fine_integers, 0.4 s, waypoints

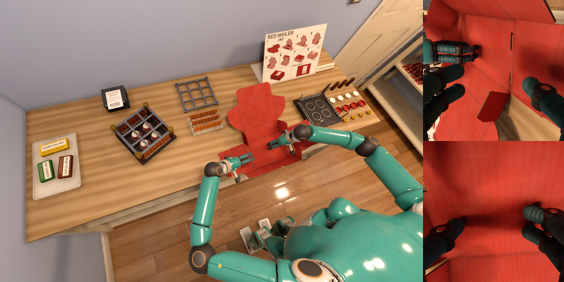R 516 -55 21, 18 3 -98, -2 100 3, 59, tips 0 -39 145, 12 38 146, -12 37 146. L 470 181 98, 13 -81 -58, 8 59 -80, 59, tips 0 38 146, 12 -37 147, -12 -38 147. Base. Camera 275 500 974, 35 -21 -91, -34 -94 8
51571,-5500,2099,-207,29572,418,5949,0,-3906,14524,1152,3779,14642,-1152,3727,14636,46997,18091,9786,168,26590,-13553,5896,0,3849,14561,1151,-3748,14655,-1152,-3766,14673,0,0,0

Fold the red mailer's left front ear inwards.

51507,-5532,1171,-174,29576,72,6496,0,-3935,14526,1152,4690,14839,-1151,3757,14639,40237,18719,6061,-3282,26039,-14572,5879,0,3880,14564,1151,-3755,14649,-1151,-3820,14694,2,11,0
